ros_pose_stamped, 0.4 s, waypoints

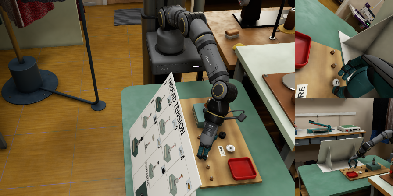R 692 18 39, 0 0 -100, 76 -66 0, 24, tips 13 21 104, 20 58 106, 6 57 105. Base. Camera 1277 -230 840, -74 7 -67, 11 99 -2
pose: {position: {x: 0.6919, y: 0.0178, z: 0.0389}, orientation: {x: -0.910, y: -0.415, z: 0.001, w: 0.000}}
gripper: {position: 0.0240}
thumb: {thumb_x: 0.0125, thumb_y: 0.0211, thumb_z: 0.1041}
index: {index_x: 0.0198, index_y: 0.0579, index_z: 0.1057}
middle: {middle_x: 0.0056, middle_y: 0.0574, middle_z: 0.1053}
base: {forward: 0.0000, left: 0.0000, turn_left: 0.000}

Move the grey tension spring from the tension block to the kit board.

pose: {position: {x: 0.6560, y: 0.0287, z: 0.1019}, orientation: {x: -0.924, y: -0.383, z: 0.003, w: 0.000}}
gripper: {position: 0.0326}
thumb: {thumb_x: 0.0126, thumb_y: 0.0177, thumb_z: 0.1041}
index: {index_x: 0.0198, index_y: 0.0627, index_z: 0.1057}
middle: {middle_x: 0.0056, middle_y: 0.0622, middle_z: 0.1054}
base: {forward: -0.0001, left: 0.0000, turn_left: 0.000}
